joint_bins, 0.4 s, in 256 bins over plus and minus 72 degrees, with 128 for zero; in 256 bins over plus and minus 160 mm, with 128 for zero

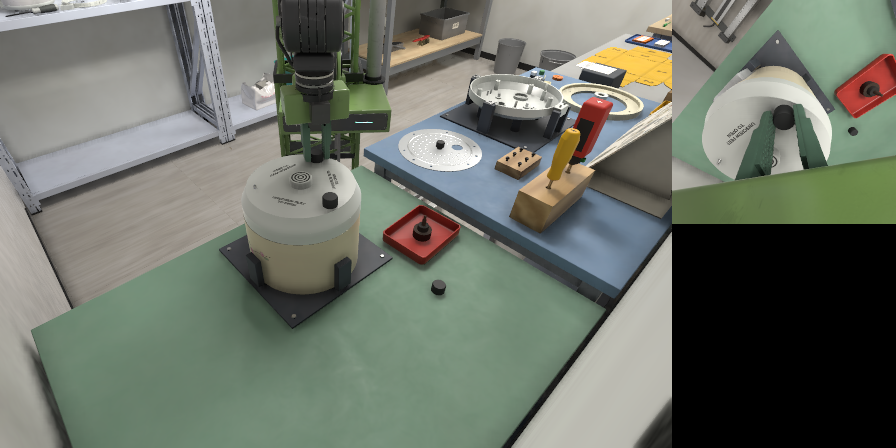R joints 1 23 120 0 37 167, 689 -15 178, 0 0 -100, -22 98 0, 25. Torso joints 568. Base. Camera 1347 -14 585, -75 4 -66, 5 100 0

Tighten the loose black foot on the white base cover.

128 128 128 128 128 87 97 128 128 128 128
